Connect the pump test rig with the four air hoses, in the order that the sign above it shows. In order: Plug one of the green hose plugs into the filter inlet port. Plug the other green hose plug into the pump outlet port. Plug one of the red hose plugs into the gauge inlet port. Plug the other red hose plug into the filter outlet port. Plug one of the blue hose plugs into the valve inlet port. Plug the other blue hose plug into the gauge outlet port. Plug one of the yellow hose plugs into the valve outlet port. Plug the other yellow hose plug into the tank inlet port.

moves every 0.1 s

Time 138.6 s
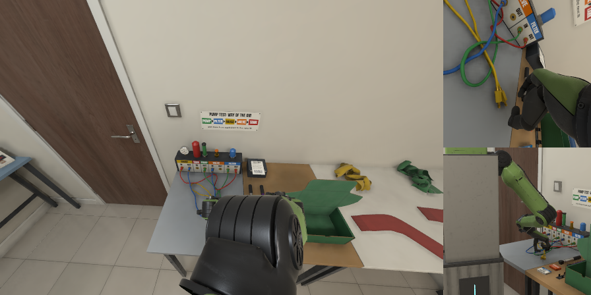C540 R515687341543589483534501594013t518527606i518567608m506544575r490540566e554619309 E431540

Rt525515503i499517509m499499515r500499507
Rt542533495i501550505m497529545r498508533
Rt542549481i507561494m497582543r495549553
Rt521555470i510553480m499601511r492593530
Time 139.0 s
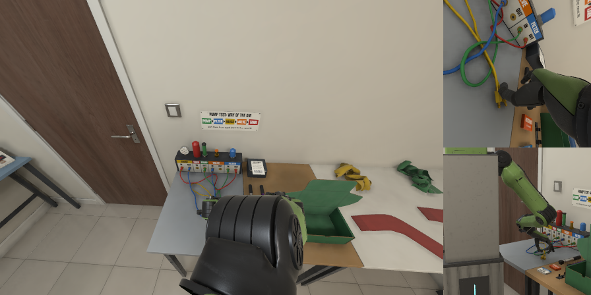C540 R515687341543589483534501594030t567567598i521625611m503599627r486567616e554619309 E431540

Rt495547469i508524486m501573484r493589498
Rt489526481i504509492r499551480
Rt493509494i500499502m500506495r501514490
Rt500492506i494478518m499478513r501495504
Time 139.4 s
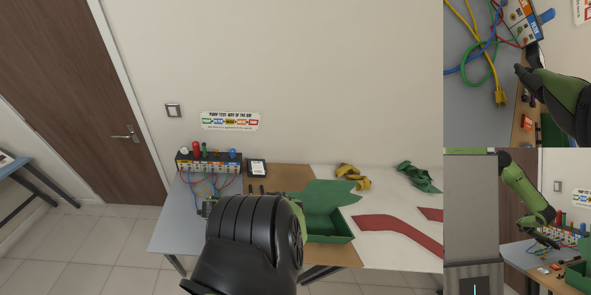C540 R515687341543589483534501594026t560602574i526639602m504647609r483638603e554619309 E431540

Rt494478513i490446528m499431515r502457518
Rt482465513i493422521m501405481r505415498
Rt470458502i498433506m503427454r507416461
Rt472465494i500462497m502469456r505451451
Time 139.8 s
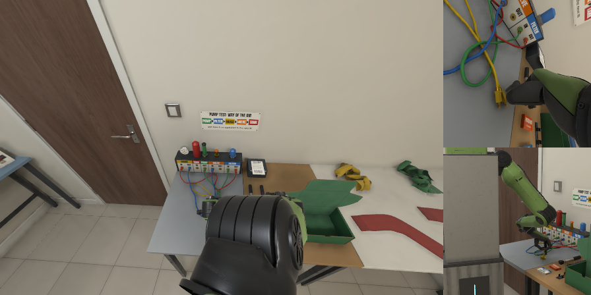C540 R515687341543589483534501594000t536561586i517556627m505546587r489544588e554619309 E431540

Ri500487497m501494480
Rt490490496i500497499m500499494
Rm500500497r500500494
R501503499499501499500t497499498
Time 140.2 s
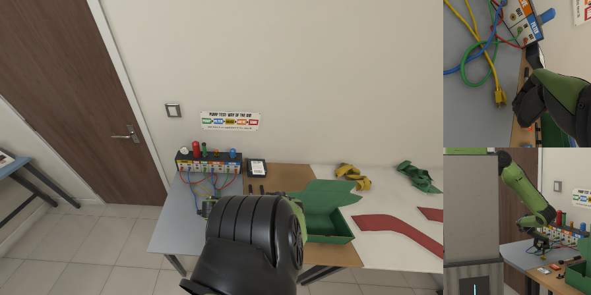C540 R515687341544588483535501594000t522545582i517548625m506544574r490540568e554619309 E431540

R501507498498502499500t499499498r500501496
R500511497498503499500
R500512497497504498500
R499512498497505498500
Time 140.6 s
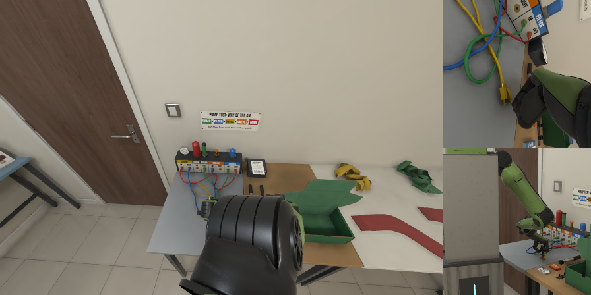C540 R515691340545587478539503592000t521544580i517547624m506544574r490540566e551622307 E431540

R499512499498505498500
R500511502499504498500
R501507506499503497500
R499503509500502498500
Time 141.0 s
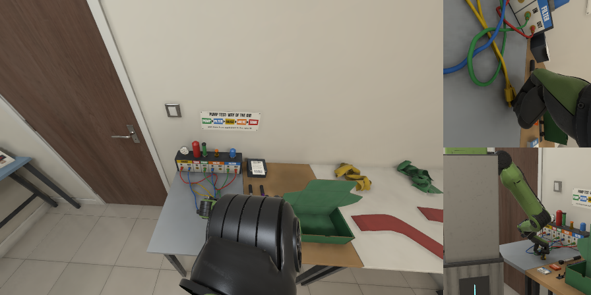C540 R515695341547584474545503589000t521544580i517547624m506544574r490540566e547625306 E431540

R495501508
R491500507500500501500
R489500506
R490500507
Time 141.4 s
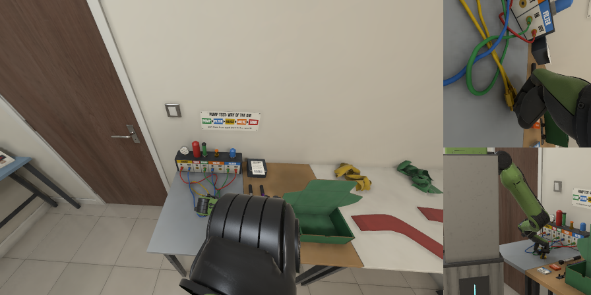C540 R512695344546585473545504589000t521544580i517547624m506544574r490540566e543626308 E431540

R494500508500501499500
R500500509500501498500
R506500508501501497500
R509500508501501497500i499503501
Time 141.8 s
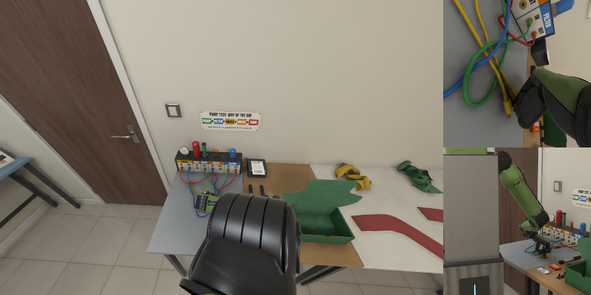C540 R512695347548584473546503589000t521544580i518546624m506544574r490540566e540626309 E431540

R510500508501502497500
R508500509501502497500
R506500509501502497500
R504500507501502498500
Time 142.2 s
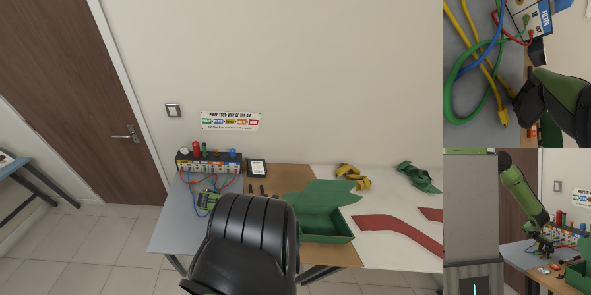C540 R515695351550582473549499587000t521544580i517549625m506544574r490540566e539625311 E431540

R502500504
hold
hold
hold
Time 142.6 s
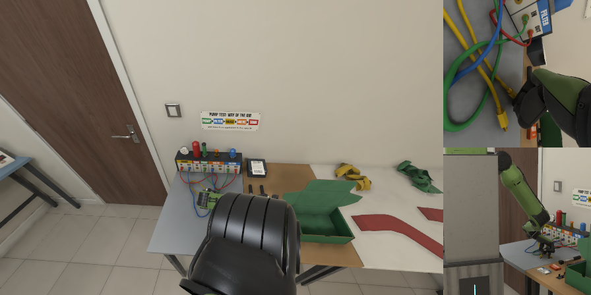C540 R516695352551582472550498587000t521544580i517549625m506544574r490540566e539625312 E431540

R498494497501496502500
R496487493501492504500
R494480491502489506500i500499500
R493476490503488507500
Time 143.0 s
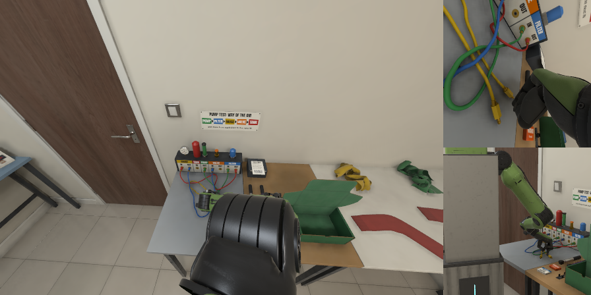C540 R514689350548585481538499592000t521544580i517549625m506544574r490540566e545622312 E431540

R492475489503489507500
R492478490503491506500
R494486494502494504500
hold
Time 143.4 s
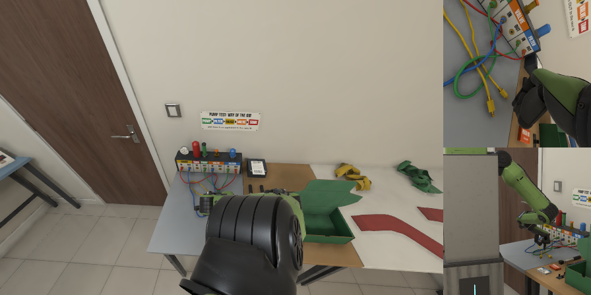C540 R511682347543590490528498596000t521544580i517548625m506544574r490540566e553617313 E431540

hold
hold
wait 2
Rt499501508i499508502
Rt498492529i498527504
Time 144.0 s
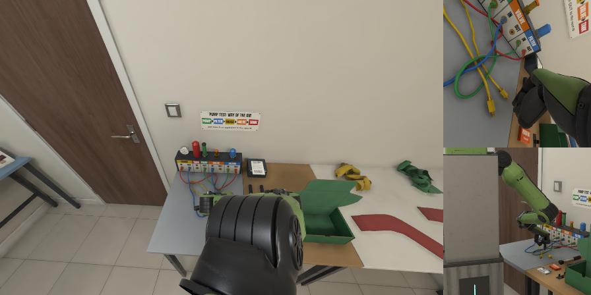C540 R511682347543589489528498596000t521544586i516553626m506544574r490540566e553617313 E431540

Rt496468542i498545502
Rt495450533i499546497
Rt496455513i500530495
Rt498473499
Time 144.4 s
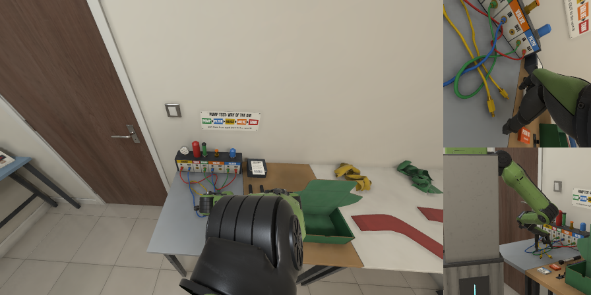C540 R511682347543589489528498596064t516495625i515603625m506544574r490540566e553617313 E431540

hold
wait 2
Rt500499500
hold
hold
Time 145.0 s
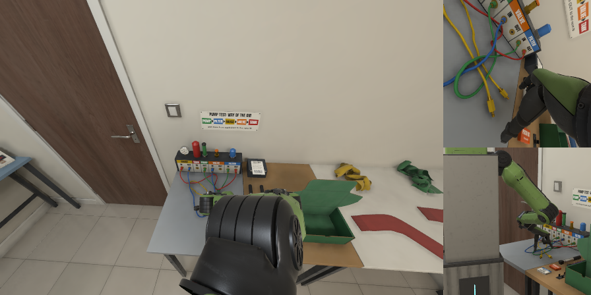C540 R511682347543589489528498596071t515488623i515603624m506544574r490540566e553617313 E431540

R500495499e500495500
R500487499e500487500
R500480500e500481500
R500478500e500478500
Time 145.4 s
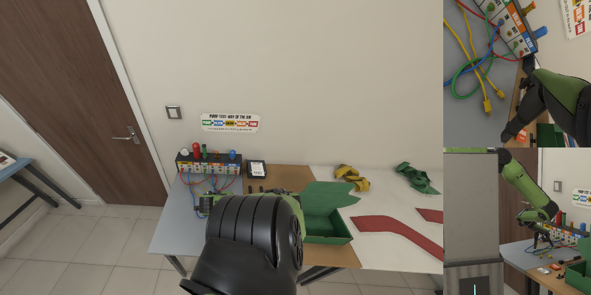C540 R511681346543589489528498596071t515488623i515603624m506544574r490540566e553617313 E431540

R500481500e500480499
R500489500e500487499
hold
hold
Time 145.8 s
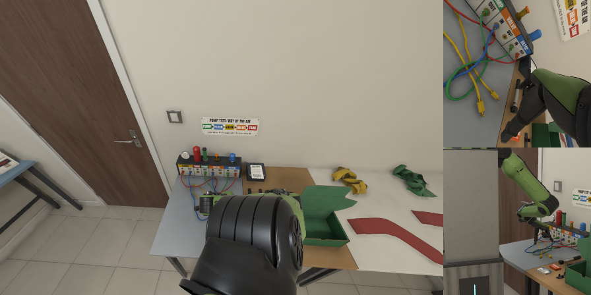C540 R511682347543589489528498596071t515488623i515603624m506544574r490540566e553617313 E431540

hold
hold
R501510504499506498500t500506501i500495501
R503521509499512496500t500513501i500488501
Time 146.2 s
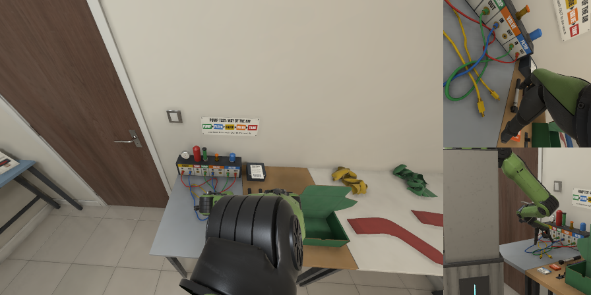C540 R511683347544589488531498595069t515489623i515601625m506544574r490540566e551618313 E431540

R503530512498517494500t500514501i500489500
R503533512497520492500t500510500i500493498
R496531507495522492500t500505497i500492488
R488525501494522492500t500508491i501488482
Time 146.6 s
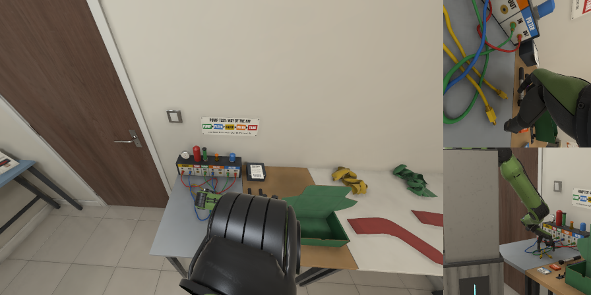C540 R512696351547583470556498583046t515504624i515586622m506544574r490540566e535627311 E431540

R485514495494519492500t501512483i501490485
R486504492494515493500i501491493
R492500494497509495500t500510491i501490499
Rt501510497i501495500
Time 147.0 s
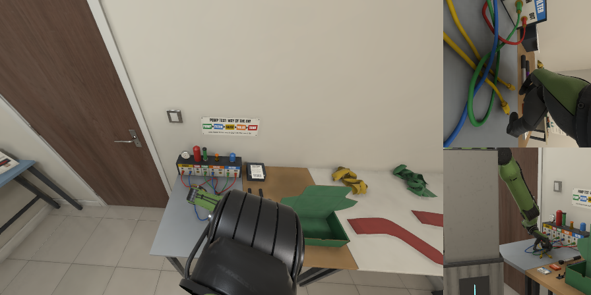C540 R506700348546575453573497568026t516517608i517572608m506544574r490540566e518630312 E431540

Rt501509499i501495500
Rt500502499
R500500500500500500500
Rt500501500
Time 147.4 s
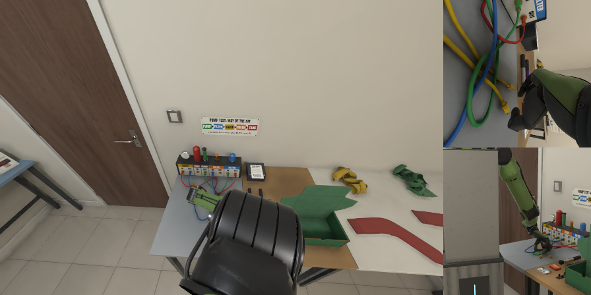C540 R506700348546575453573497568016t517524606i518567608m506544574r490540566e517630312 E431540

Rt501503500
Rt500501499i500497499
R500503497500499501500t500501500i500499500
R499508494501499503500t500504499i500496499
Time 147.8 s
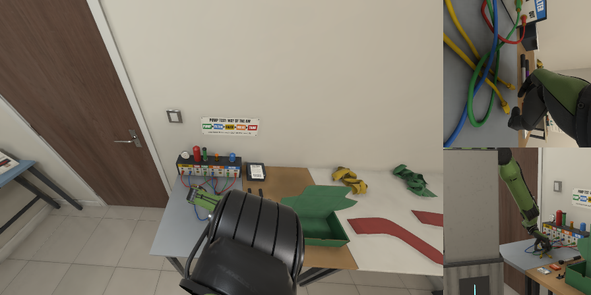C540 R506700348546575453573497568014t517526606i518566607m506544574r490540566e518630312 E431540

R498510493502499503500t501502500i500501500
R499509494502500503500
R499509496501500503500t500499501
R499508497501500502500
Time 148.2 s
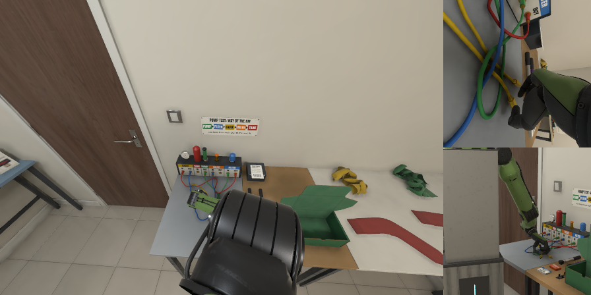C540 R505705345543578455573499569012t518528606i518566607m506544574r490540566e519631310 E431540

R500507499501500502500
R500506499
R500505499500500501500
R499505500
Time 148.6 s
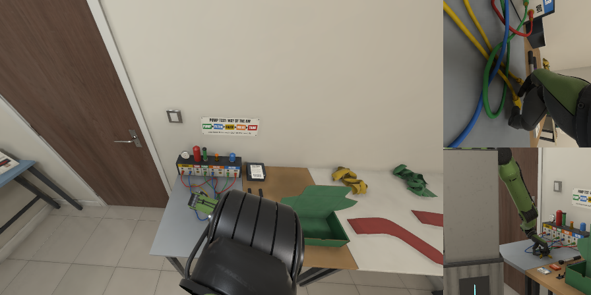C540 R505707345542580456573500569013t517527607i518566607m506544574r490540566e519632309 E431540

hold
R500501500
R500500500501500500500
hold
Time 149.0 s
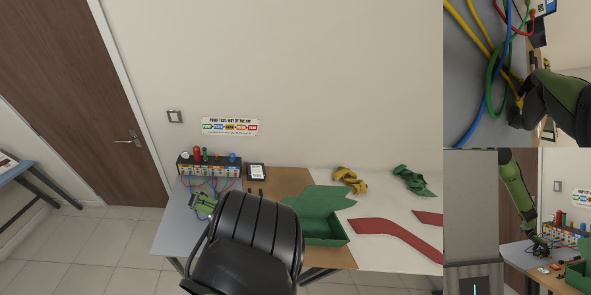C540 R505708345541580456573500569013t517527607i518566607m506544574r490540566e518632309 E431540

hold
R500500500500500500500t500503500i500498501
Rt500505500i500495501
Ri500495500
Ri501494500
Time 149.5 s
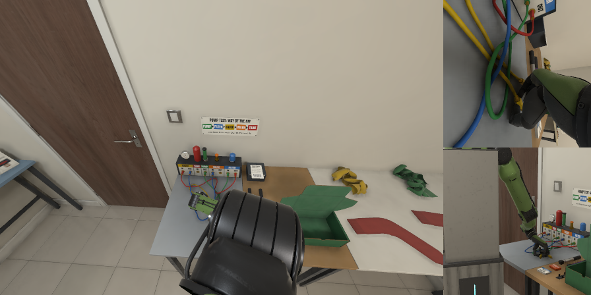C540 R505708345541580456573500569007t517531607i518563608m506544574r490540566e519632309 E431540

Ri501494500
Rt500502500i500499500
Rt501504497i501494496r500500499
Rt502512492i503487491m500500497r500500497
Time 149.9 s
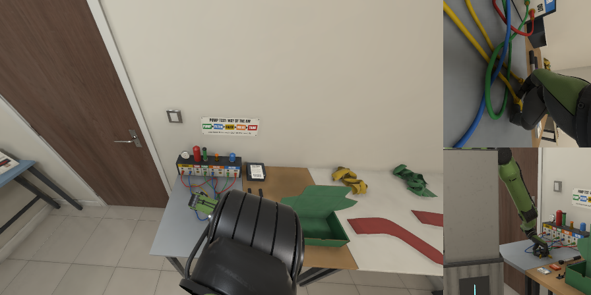C540 R505708345541580456573500569004t518533607i518560608m506544574r490540566e518632309 E431540

Rt502518488i504481487
Rm500500497r500500497
Rt502519490i501482489m500500497r500500497
R499496500500498501500t502514494i502486493m500500497
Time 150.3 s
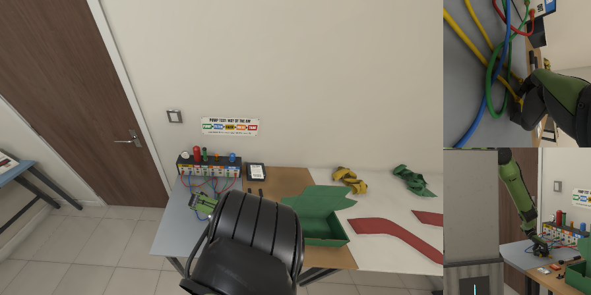C540 R505708345541580456573500569001t518534605i519558607m506544570r490541562e518632309 E431540

R499491500499495502500t501509496i502489495m500500497r500501497
R500488500499492502500t501508497i502491496m500500497
R501486501499491502500t500508496i502491495m500500497r500501497
R503481506500487503500m500500497
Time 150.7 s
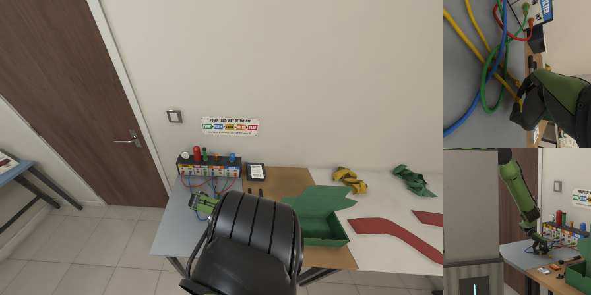C540 R505704345543581460565503576002t518534606i519558608m506544566r490542558e524631309 E431540

R504475512501482505500
R508471520502475505500m500501498r500501498
R513469528503470504500
R515470534503467501500t501510495i501489494r500501499
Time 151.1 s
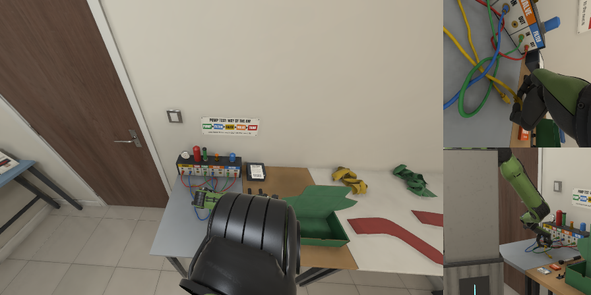C540 R508694352548584475541504591002t518534606i519558608m506545563r490542556e541624313 E431540

R515472536503466498500t501512493i502487492
R515474537502466494500t501515492i503485491
R514475537501467491500t502516491i504484490
R514476536501468489500t502518489i504482488
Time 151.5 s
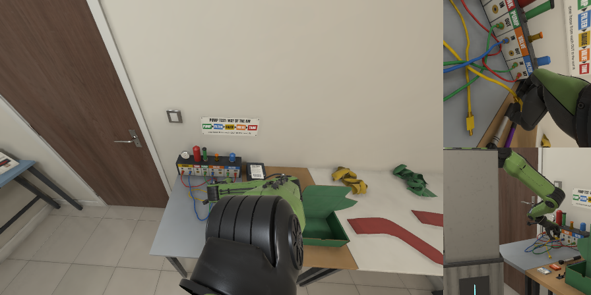C540 R515680371558581508486500599002t519534606i518558608m506545563r490543556e554606325 E431540

R514477535500469487500t502519488i504481487
R513478533499471484500
R512480531499473482500
R510483527499478483500t501518489i504482488
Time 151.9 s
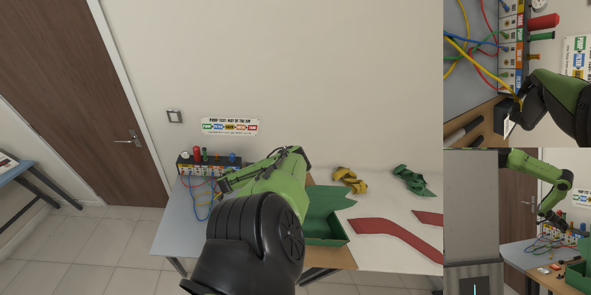C540 R521671386566567535446509584002t519534606i519557608m506545563r490543556e556584337 E431540

R507487520499484486500t500514492i503486491m500500499
R504493511499491492500t499509495i502490494m500501498r500501499
R502497504t499507496i502491495m500500499
hold
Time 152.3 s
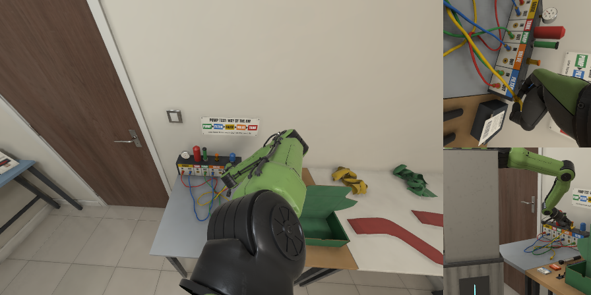C540 R523667392567558546435518574002t519534606i518558608m506546562r490544555e553576342 E431540

R500499500500500500500m500500501r500500501
hold
hold
R500500499
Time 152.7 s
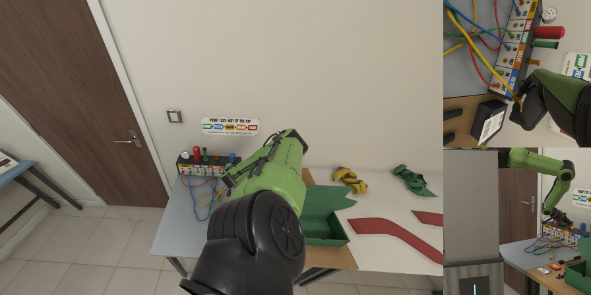C540 R523667393567558546435518574002t519534606i519558608m506545562r490544556e552576343 E431540

B500500503
B500500515
B500500533
R498499500 B500500547
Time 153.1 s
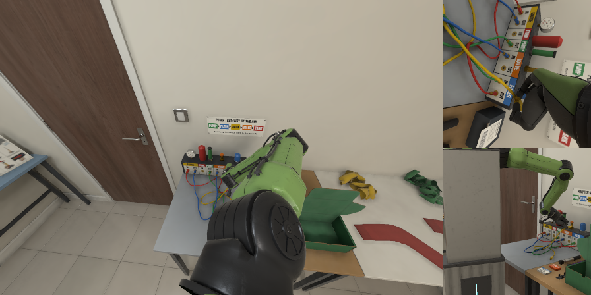C540 R523667393567558546435517574002t519534606i519558608m506545562r490544556e554576342 E431540

R497499500 B500500547
B500500535
B500500516
R503500499
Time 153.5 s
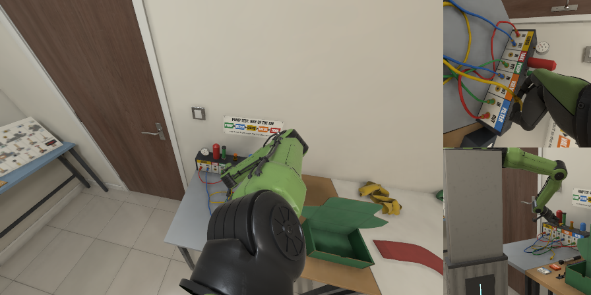C540 R523667393568558546435518574002t519534606i519558608m506546562r490544556e553576342 E431540

hold
R501500500
hold
hold
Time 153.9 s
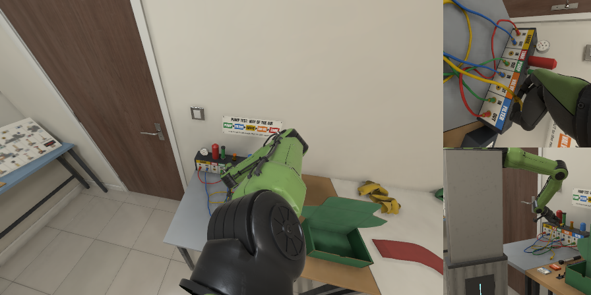C540 R523667392567558546435518574002t519534606i519558608m506546562r490544556e552576343 E431540

hold
hold
R500502500
R500507500e500507500
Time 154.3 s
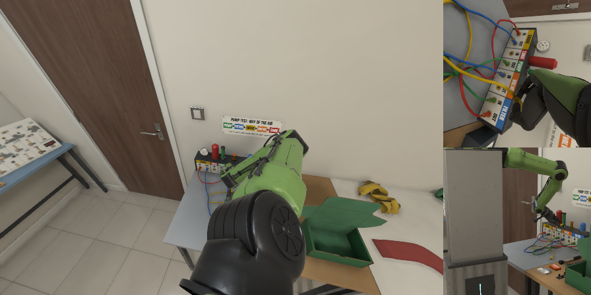C540 R523667393567558546435518574002t519534606i519558608m506546562r490544556e552576342 E431540

R500515499e499514501
R500523499e501524499
R500528500e504532495
R500528500e504531495
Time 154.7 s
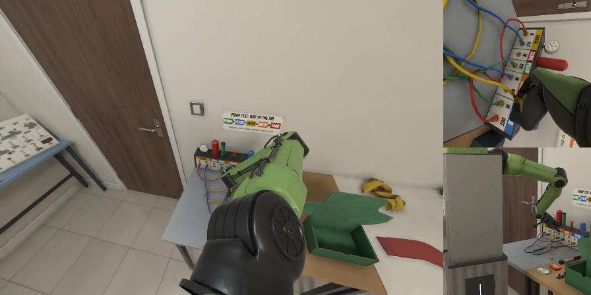C540 R523668392568558545435518574002t519534606i519558608m506546562r490544556e553576342 E431540

R500525499e502526498
R499524499e501524499
R500523499e500523500
R500523500e500521501
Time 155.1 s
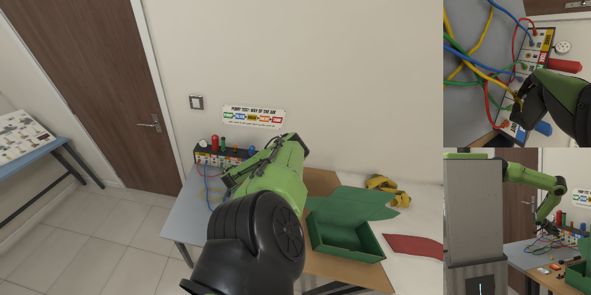C540 R523668392568558545435518574002t519534606i519558608m506545562r490544556e554577341 E431540

R500519500e497516504
R500512500e496509505
Re497502503
hold
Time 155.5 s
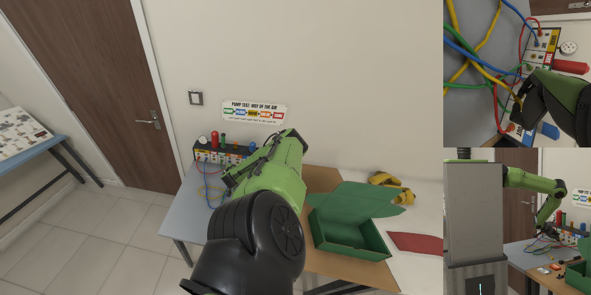C540 R523667392567558546435517574002t519534606i519558608m506546562r490544556e552576343 E431540

hold
hold
hold
R500491498504501497500
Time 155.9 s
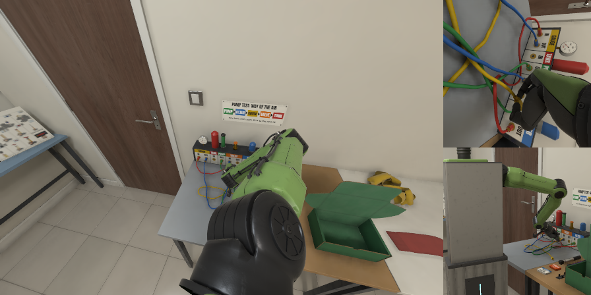C540 R523667393567558546435518574002t519534606i519558608m506546562r490544556e552576343 E431540

R501482497506502493500
R502484500503496488500
R503493506498488485500
R502506514493484490500
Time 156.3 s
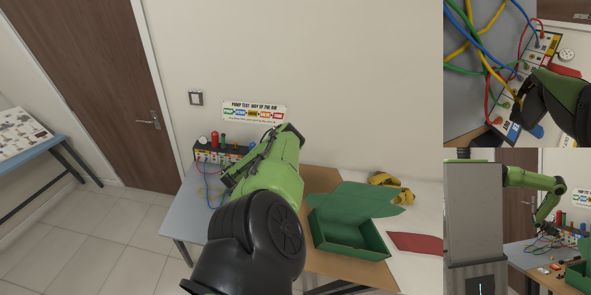C540 R524661394571545554431527567002t519534606i519558608m506546562r490544556e549572345 E431540

R499517520489484497500
R498521520487486501500t500509496i502489494r500499500
R498519517487488503500t500511495i502487492
R498514513488491503500t500513493i502486491
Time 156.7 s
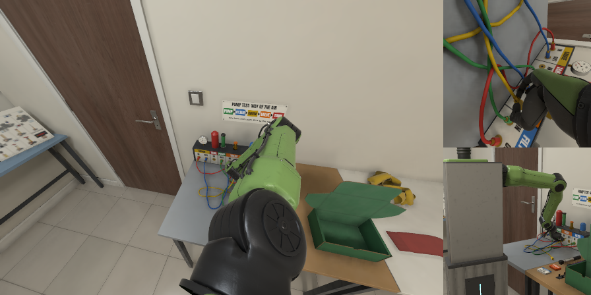C540 R523669402559556558420537547002t518534606i521557608m506546562r490543556e546568347 E431540

R498510510490492503500t501515492i501484489e490493505
R497508507492494503500t502517490i502483487
R500506506493495503500t503521487i504480486
R501504505494496502500
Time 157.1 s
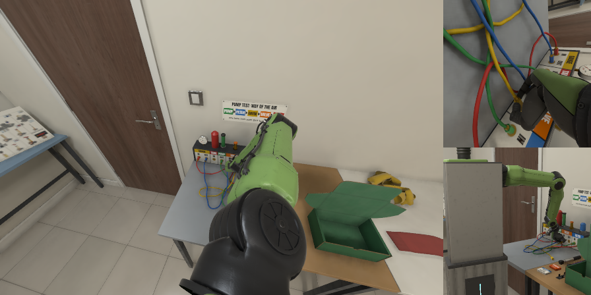C540 R523673405553564556415539536002t518534606i519557608m506546562r490543556e543566349 E431540

R500504505494496502500
R499503505494497502500
R500503504494497502500
R501502503495497502500
